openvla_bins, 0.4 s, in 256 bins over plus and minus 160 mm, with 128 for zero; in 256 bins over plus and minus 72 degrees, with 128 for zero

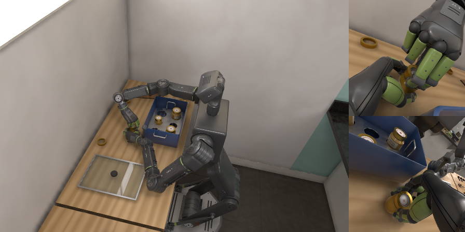R -278 66 1769, -8 74 67, 81 44 -38, 39, tips 16 17 124, 24 71 125, 6 71 125, -10 43 56, -22 42 51. L -284 98 1802, -5 -28 96, 100 6 7, 43, tips 15 -18 124, 24 -75 125, 7 -77 125, -10 -43 56, -22 -42 51. Base. Camera 1348, 9 -73 -68

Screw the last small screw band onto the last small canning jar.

128 128 128 127 143 141 64 128 128 128 128 128 128 128 128 128 128 128 128 128 128 128 128 128 128 128 128 128 76 128 128 128 128 128 128 128 128 128 128 128 128 128 128 128 128 128 128
